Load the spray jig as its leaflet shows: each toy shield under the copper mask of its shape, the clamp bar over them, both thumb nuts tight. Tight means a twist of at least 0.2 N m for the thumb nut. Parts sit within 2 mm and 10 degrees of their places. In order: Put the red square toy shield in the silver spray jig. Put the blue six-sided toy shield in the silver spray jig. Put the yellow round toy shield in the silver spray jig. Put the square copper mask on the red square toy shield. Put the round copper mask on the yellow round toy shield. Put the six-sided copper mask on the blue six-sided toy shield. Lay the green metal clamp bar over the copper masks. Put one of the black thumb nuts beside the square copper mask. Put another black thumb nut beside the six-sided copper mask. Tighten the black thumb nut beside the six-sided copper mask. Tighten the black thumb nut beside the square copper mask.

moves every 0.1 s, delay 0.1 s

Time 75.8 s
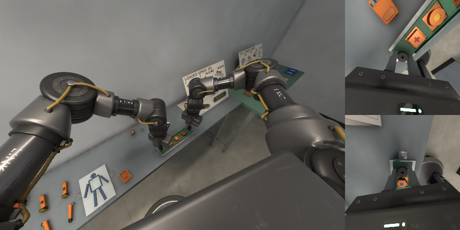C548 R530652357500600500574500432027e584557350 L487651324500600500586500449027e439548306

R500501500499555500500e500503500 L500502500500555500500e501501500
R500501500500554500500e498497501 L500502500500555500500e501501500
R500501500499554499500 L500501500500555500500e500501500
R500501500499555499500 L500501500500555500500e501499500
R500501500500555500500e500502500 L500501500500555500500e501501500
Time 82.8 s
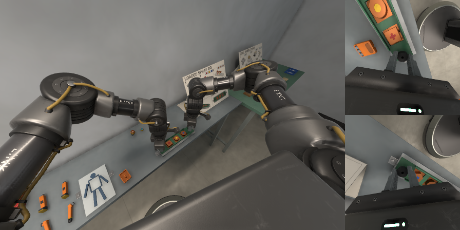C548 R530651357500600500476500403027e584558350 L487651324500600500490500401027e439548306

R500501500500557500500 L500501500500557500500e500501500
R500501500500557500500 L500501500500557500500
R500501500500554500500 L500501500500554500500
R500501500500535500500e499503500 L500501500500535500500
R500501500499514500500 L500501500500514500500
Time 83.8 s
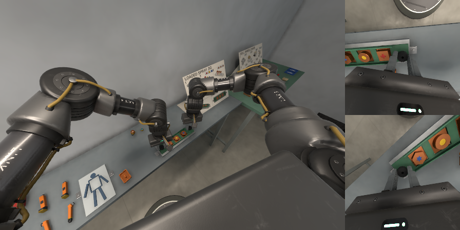C548 R530651357500600500402500478027e585560350 L487651324499600500406499466032e441545306

R500501500500457500500 L500500501500456499500
R499500500500445500500e498492501 L499500500500445500500
R499499500500442500500 L499500500500443500500
R500500500500442500500 L500500500500442500500
R500499499500443500500 L500500500500443500500
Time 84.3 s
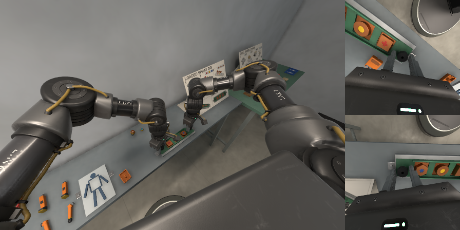C548 R530652357500600500447500415035e584558350 L487652324500600500459500409035e437551306

R500500500500443500500e497492501 L500500500500443501500
R500500500500443501500 L500500500500443501500
R500500500500443501500 L500500499500443500500
R500500499500443500500e497492501 L500500500501443500500e497505499
R500499500500443500500 L500500500500442500500
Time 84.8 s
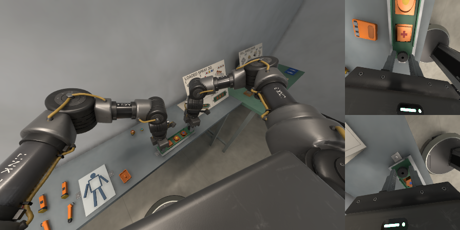C548 R530652357500600500543500410035e583555350 L487651324500600500555500417035e434559306

R499499500500443500500 L500500500500443500500e501496500
R500500500500443500500 L500500500500443500500
R500500500500442500500 L500499500500443500500e502496501
R500500500500443501500 L500500500500443500500
R500500499500442501500e497490501 L499500500500442500500e501498501
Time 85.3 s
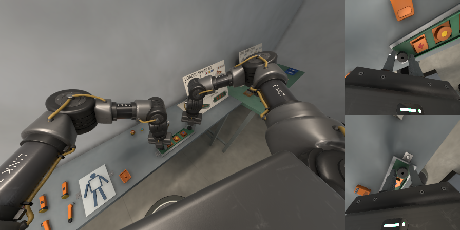C548 R530652357500600500599499488035e581551351 L487652324500600500600500501035e434559306

R500500499500442500500 L500500499500442500500
R500499500500442500500 L500500499500442500500e500498500
R500500500500442500500e500498500 L500500499500442500500e501499500
R500499500500442501500 L500500500500442500500e503496501
R500500500500443501500e500498500 L500499500500443500500
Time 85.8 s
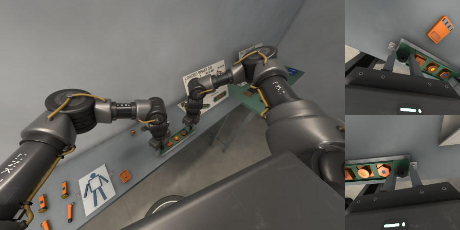C548 R530652357500600500563500578035e579548351 L487652324500600500552500586035e434559306

R500500500500443501500 L500500500500443500500e500500500
R500500500500443500500e502505500 L499500500500443500500e500500500
R500499499500443500500 L500500500500443500500e502496500
R500500500500444500500 L500500500500443500500
R500500500500443500500e500501500 L500500500500442500500e501498500
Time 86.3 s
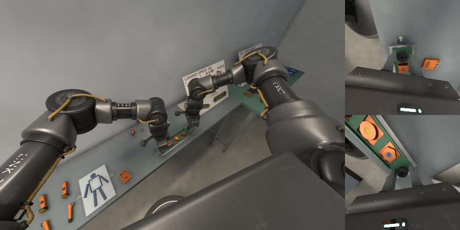C548 R530652357500600500468500595035e580548351 L487652324500600501456499590035e434559306

R500500500500442500500 L500500499500442499500
R500500500500446501482 L500499500500446499482e498505500
R500500500500464501500 L500500500499464500500
R500500499500489500500 L500500500500489500500
R500500499500520500500 L500500499500520500500
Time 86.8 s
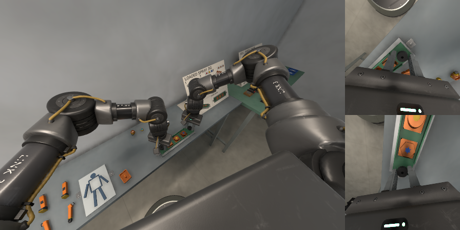C548 R530652357500600500409500542027e579547351 L487652324500600500404500529028e434561306

R499500499500543500500 L499500500500543500500
R499500500500555500500 L499500500500555500500
R499500500500557500500 L499500500500558500500e505483501
R499500500500558499500 L499500500500558500500
R499500500500558499500 L499500500500558500500
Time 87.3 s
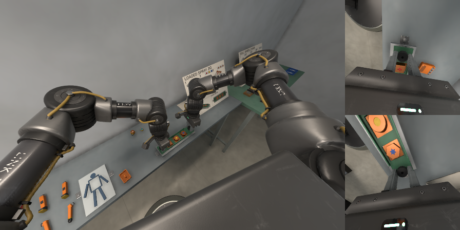C548 R530652357500600500466500594027e581550351 L487652324500600500453500588027e435557306

R499500500500557500500 L499500500500557500500e508482500
R499500500500558500500e503507500 L499500500500558500500
R499500500500557500500 L499500500501557500500e503491500
R499500500500557500500 L499500500501557500500
R499500501500557500500 L499500500501557500500e500500500
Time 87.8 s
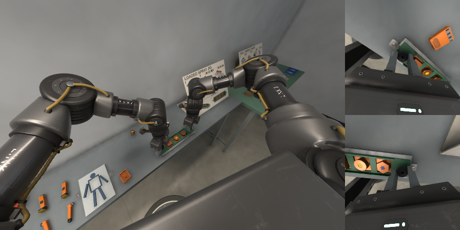C548 R529652357500600500561500579027e582554350 L487652324500600500549500587027e438549306

R499500501500558500500 L499500501501558500500e500499500
R499500501500558500500 L499500501501558500500e498503500
R500500501500557500500 L499500501500558500500e500500500
R500500501500557500500 L499500501500557500500e500500500
R500500501500558499500 L499500501500558500500e499502500
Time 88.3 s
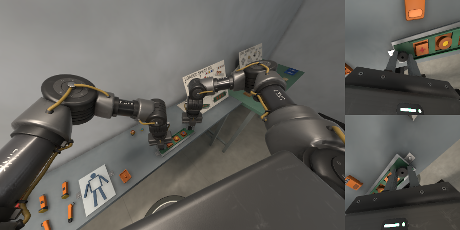C548 R530652357500600500600500491027e584558350 L487652324500600500600500505027e438549306

R500500501500559499500e497497501 L500500501500558500500
R500500501500558499500 L500500501500557500500e498500501
R500500501500558499500 L500500501500558499500
R500500501500557499500e500503500 L500500501500557499500e499500500
R500500501500557500500e498495501 L500501501500558500500e498501501
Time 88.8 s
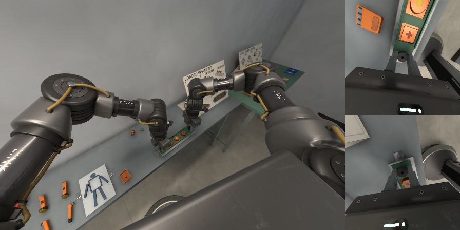C548 R530652357500600500545500411027e584559350 L487652324500600500557500418027e439549306

R500500501500557500500 L500501501500557500500e500502500
R500500500499557500500e500500500 L500501500500557500500e500501500
R500500500499558500500 L500501500500558500500e500500500
R500500500500557500500e499497500 L500501500500558500500e498501500
R500500500500558500500 L500501500500558500500
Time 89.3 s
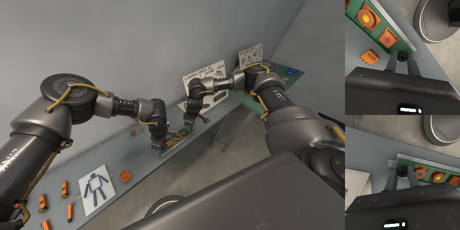C548 R530652357500600500449500414027e584559350 L487652324500600500461500408027e438549306

R500500500499558500500e500500500 L500501500500558500500
R500500500499554500500 L500501500500554500500
R500500500500535500500 L500501500500535500500
hold
L500501499500502500500
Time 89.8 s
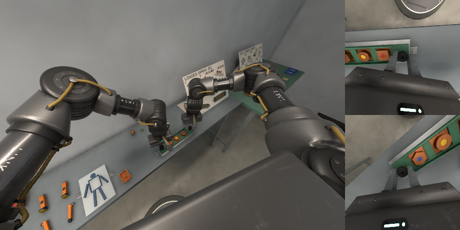C548 R530652357500600500402500478027e584560350 L487652324500600500406500465027e441544306

R500500500500500500500 L500501499500500500500
hold
R500500499500500500510 L500500499500500500510
R500500499500500500508 L500500499500500500508
R500499499500488500500 L500500499500488500500
R500499499500467500500 L500500500500466500500
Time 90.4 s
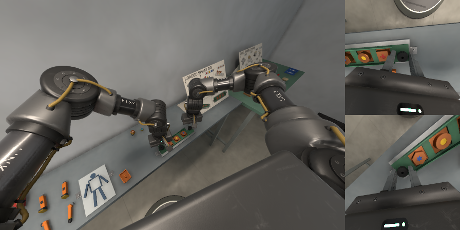C548 R530652357500600500403500478037e585560350 L487652324500600500406500465037e441544306

R500500500500450500500e498491501 L500499500500449500500
R499500500500443500500 L500500500500443500500
R499499501500442500500 L500500500500442500500
R500500500500442500500 L500500500500442500500
R500500500500443500500e496492501 L500500500500443500500
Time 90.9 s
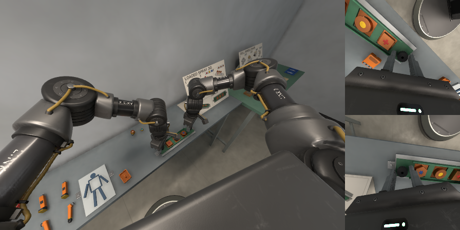C548 R530652357500600500455500410035e583556350 L487652324500600500468500405035e438550306

R500500499500442500500 L500500500501443500500
R500499500500442501500 L500500499501442500500
R501500500500443500500 L500500499500442500500
R500499500500444500500e496491501 L500500500500443500500e497507499
R500500500500442500500 L500500500500443500500
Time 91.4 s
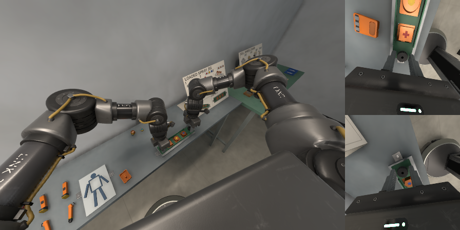C548 R530652357500600500552500414035e582554350 L487652324500600500563500423035e434559306

R500500500500443501500 L499500500500443500500e499500500
R499500499500443501500 L499500500500443500500e500500500
R500500499500443500500 L500500500500443500500e501495500
R500499500500442500500 L501500500500443500500
R500500500500443500500 L500500499500443500500e500500500
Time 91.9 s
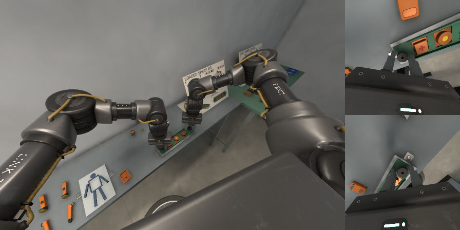C548 R530652357500600500600500498035e580550351 L487652324500600500599500512035e434559306

R500500500500443501500e500499500 L500500500500443500500e500501500
R500499500500443501500 L499499500500443500500e502497501
R500499500500443500500 L500499500500442500500e500501500
R500500500500443500500e500502500 L500500499500443500500e500500500
R499500499500442500500 L500500499500442500500e500503500
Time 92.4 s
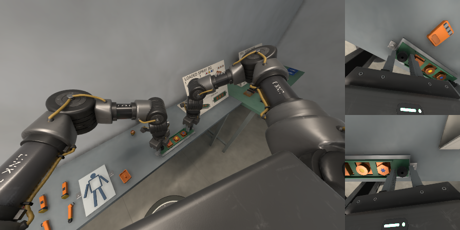C548 R530652357500600500555500583035e579547351 L487652324500600500543500590035e434559306

R500500500500443501500 L500500500500443500500e501498500
R500500500500443501500e501500500 L500500500500443500500e500500500
R500500500500443500500e503505500 L500500500500443500500e501498500
R500500499500443500500 L500500500500443499500e499500500
R500499500500443500500 L500500500500443500500e501498500
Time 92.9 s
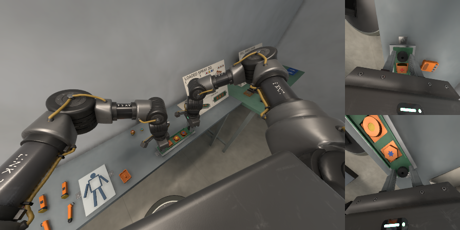C548 R530652357500600500459500591035e579548351 L487652324500600500447499585035e434560306

R500500500500443500500 L499500500500443500500e500502500
R500500500500454500482 L500500499500454500482
R500500500500476500500 L500499500500476499500
R500500500500504500500 L500500500500505500500
R500500500500532500500 L500500500500533500500
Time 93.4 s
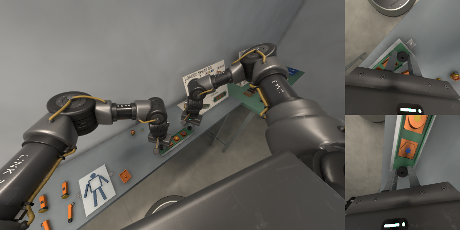C548 R530652357501600500410500543027e578546351 L487652324500600500405500530028e434561306

R500500500500551500500 L500500500500551500500e504485501
R500500500500557500500 L500500500500557500500
R500500500500557500500 L500500500500557500500
R500500500500558500500 L500500500500558500500e507483501
R500500500500558500500 L500500500500558500500
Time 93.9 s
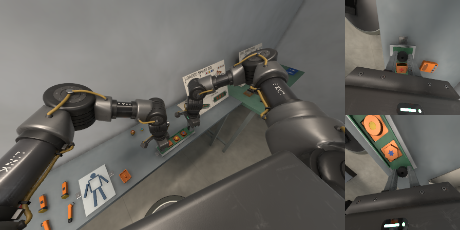C548 R530652357500600500476500597027e580549351 L487652324500600500463500593027e435555306

R500500500500558500500 L500500500500558500500
R500500500500558500500e502505500 L500500500500558500500e504490500
R500500500500558500500 L500500500500558500500e503494500
R500500500500557499500 L500500500500557500500e501499500
R500500500500558499500 L500500500501557500500e499500500
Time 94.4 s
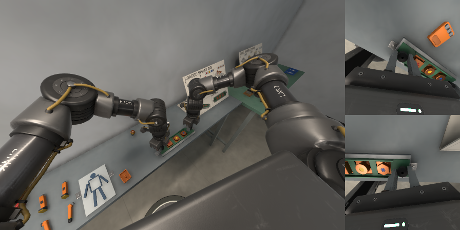C548 R530652357500600500569500572027e582553351 L487652324500600500559500581027e438549306

R500500500500558500500 L500500500501557500500e499502500
R500500500500557500500 L500500500500558500500e500503500
R500500500500557500500 L500500500500558500500
R500500500500557499500 L500500500500557500500e500500500
R500500500500557499500 L500500500500557500500
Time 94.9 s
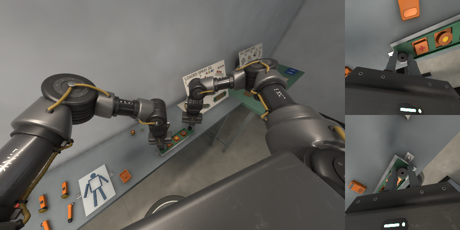C548 R530652357500600500598500480027e584557350 L487652324500600500600500493027e439549306

R500500500500557499500 L500500500500557500500e497502501
R500500500500558499500e500501500 L500500500500558500500e498501501
R500500500500558499500e498496501 L499500500500557500500e497501501
R500500500500558499500 L499500500500558500500e499500500
R500500500500558500500 L499500500500558500500e499500500
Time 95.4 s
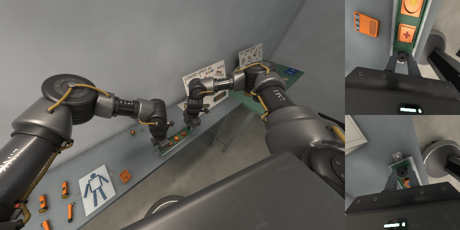C548 R530652357500600500536500407027e584559350 L487652324500600500548500412027e439549306

R500500500499557500500e500500500 L499500500500558500500e499501500
R500500500499557500500e498495501 L499500500500557500500e500501500
R500500500500557500500 L499500500500557500500e500499500
R500500500500557499500 L499500500500557500500
R500500500500557499500 L499500500500557500500
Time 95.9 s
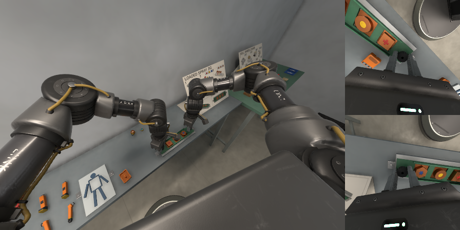C548 R530652357500600500440500420027e584558350 L487652324500600500451500413027e438549306

R500500500500558500500e502506499 L499500500500557500500
R500500500500546500500 L499500500500546500500
R500500500500524500500 L499500500500525500500
hold
hold
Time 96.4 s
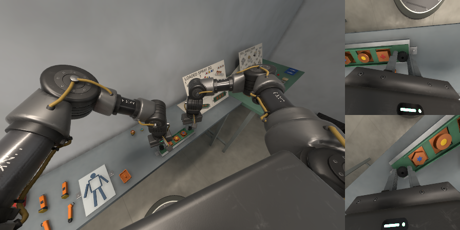C548 R530652357500600500402500479027e585561350 L487652324500600500406500467027e442543306

hold
R500500500500500500510 L499500500500499500510
R500500500500496500508 L499500500500496500508
R500500500500478500500 L499500501500477500500
R499499500500457500500e498494501 L501500500500457500500
R499499499500445500500 L501500500500445500500
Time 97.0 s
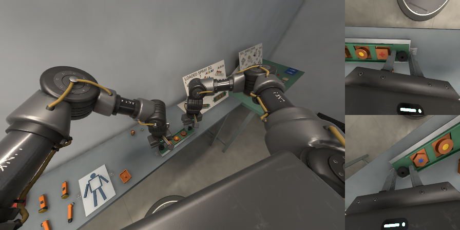C548 R530652357500600500408500460035e585561349 L487652324500600500414500448035e441544306

R499499500500443500500 L500500499500443500500
R500500499500442500500e498492501 L500499500500443500500
R500500500500442501500 L500500500500443500500
R500500500500443500500 L500500500500442500500
R500500500500443500500e497493501 L500500500500442500500
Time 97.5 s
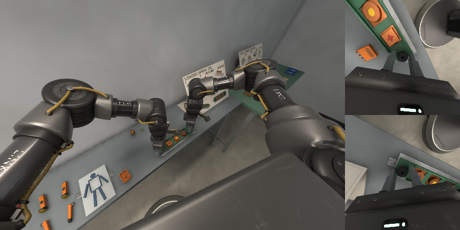C548 R530652357500600500484500401035e584557350 L487652324500600500497500400035e437552306

R500500500500443500500 L500500500500443500500
R500499500500442500500 L500500499500443500500
R500500499500443500500e496491501 L500500500500443501500e499507499
R500500500500442500500 L500500500500442501500
R500500500500443501500 L500500500500443500500e502500501
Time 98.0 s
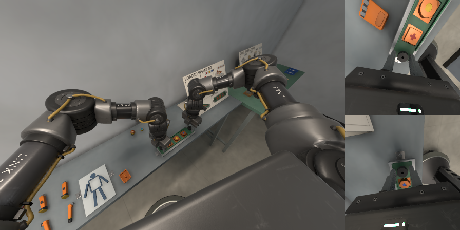C548 R530652357500600500575500434035e582554350 L487652324500600500583500444035e434559306

R500500500500443501500 L500500499500443500500e500500500
R500499500500443500500 L500499500500443500500e500496500
R500499500500443500500 L500500500500443500500e500501500
R499500499500442500500 L499500500500442500500e499501500
R500499500500443501500 L500500500500443500500e500501500
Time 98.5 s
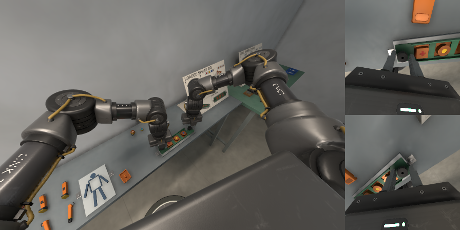C548 R530652357500600500596500528035e580550351 L487652324500600500592500540035e434560306

R500500499500443501500e499497500 L500500499500443500500e502499501
R500500500500442500500e501501500 L500500499500442500500e500501500
R500500500500443500500 L500500500500443500500e500499500
R500500500500443500500 L500500500500443500500e501501500
R500499500500442500500e502501500 L500499500500442500500e501498500
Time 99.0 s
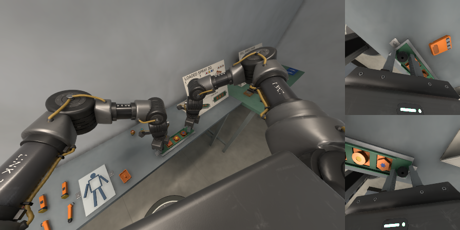C548 R530652357500600500529500596035e579548351 L487652324500600500516500599035e434560306

R500500500500442501500 L500500499500442500500e500501500
R500500500500443501500 L500500500500442500500e500498500
R500499500500442500500e499501500 L500500500500442500500e500501500
R499499500500443500500 L500499500500443500500e499499499
R500501499500447500482 L500500499500447499482e499501500
